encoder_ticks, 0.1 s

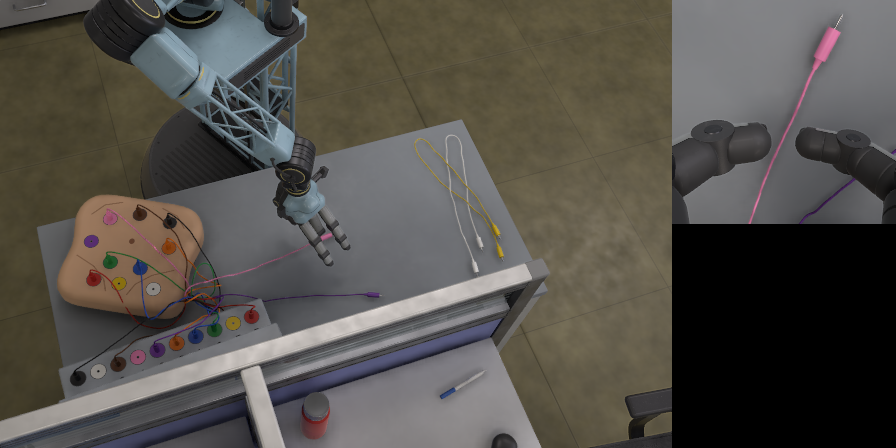R joints -30 53 53 116 -66 42 35, 252 573 78, 0 8 -100, 1 100 8, 16, tips 0 -21 158, 30 124 157, 0 18 160, -30 124 157. Torso joints 544. Base. Camera 952 1186 1811, -39 -28 -88, -67 74 6
1703,2651,2645,3366,1299,2523,2443,16,0,-21,158,30,124,157,0,18,160,-30,124,157,544,0,0,2048

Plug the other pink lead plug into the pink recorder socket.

1615,2666,2588,3333,1278,2501,2652,16,0,-21,157,30,125,156,0,18,160,-30,124,157,543,0,0,2048
